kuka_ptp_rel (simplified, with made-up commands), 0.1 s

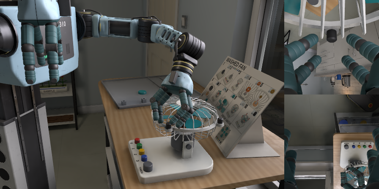R joints -14 111 45 121 -56 102 101, 343 -292 370, 0 0 -100, -57 82 0, 112, tips 19 -66 131, 19 66 131, -19 66 131, -19 -66 131. L joints 87 17 -92 70 -64 63 33, 525 -66 190, -10 -58 -81, 98 -21 3, 38, tips 19 28 131, 19 -26 131, -19 -24 131, -19 24 131. Torso joints 733. Base. Camera 677 -653 483, -34 88 -34, 93 36 1

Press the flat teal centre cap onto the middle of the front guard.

L: PTP_REL {A1 0.14, A2 -0.15, A3 0.06, A4 -0.13, A5 0.05, A6 0.12, A7 0.08}
L: GRIP(38.4)
